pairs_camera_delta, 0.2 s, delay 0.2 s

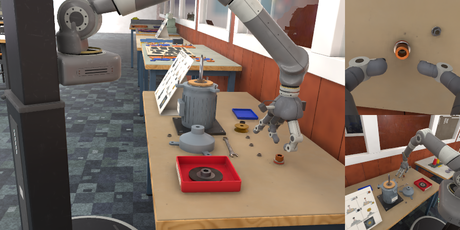R 365 102 1110, -4 95 31, -24 -31 92, 44, tips 0 -35 158, 30 122 160, 0 32 160, -30 122 159. Base. Camera 488, 4 -95 -31

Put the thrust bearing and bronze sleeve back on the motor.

position x=-2 y=+44 z=+15 rotation rx=-0.1 ry=+0.0 rz=+0.0 grip=+1 thumb thumb_x=+0 thumb_y=+0 thumb_z=+0 index index_x=+0 index_y=+4 index_z=-4 middle middle_x=+0 middle_y=+0 middle_z=+0 ring ring_x=+0 ring_y=+3 ring_z=-3 | base forward=+0 left=+0 turn_left=+0.0
